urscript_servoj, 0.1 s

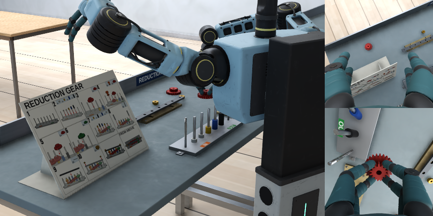R joints 107 30 -112 96 103 -75 17, 483 -101 123, 1 0 -100, 71 70 1, 12, tips 19 -14 130, 19 14 130, -19 14 130, -19 -14 130. L joints -10 116 38 98 -71 85 -67, 487 382 402, 47 0 -89, 0 -100 0, 112, tips 19 66 131, 19 -66 131, -19 -66 131, -19 66 131. Torso joints 704. Base. Camera -1076 1028 733, 81 -48 -34, -51 -86 0
servoj([1.8602, 0.5230, -1.9487, 1.6789, 1.7892, -1.3126, 0.3029]) # right
rq_move(227) # right
set_thumb([0.019, -0.014, 0.130]) # right
set_index([0.019, 0.014, 0.130]) # right
set_middle([-0.019, 0.014, 0.130]) # right
set_ring([-0.019, -0.014, 0.130]) # right
servoj([-0.1828, 2.0195, 0.6698, 1.7103, -1.2353, 1.4769, -1.1654]) # left
rq_move(0) # left
set_thumb([0.019, 0.066, 0.131]) # left
set_index([0.019, -0.066, 0.131]) # left
set_middle([-0.019, -0.066, 0.131]) # left
set_ring([-0.019, 0.066, 0.131]) # left
set_torso([0.704])
set_base([0.000, 0.000, 0.0000])

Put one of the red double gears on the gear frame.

servoj([1.9109, 0.4803, -1.8978, 1.8182, 1.8257, -1.3384, 0.4797]) # right
rq_move(255) # right
set_thumb([0.019, -0.001, 0.124]) # right
set_index([0.019, -0.006, 0.121]) # right
set_middle([-0.019, -0.005, 0.121]) # right
set_ring([-0.019, 0.004, 0.121]) # right
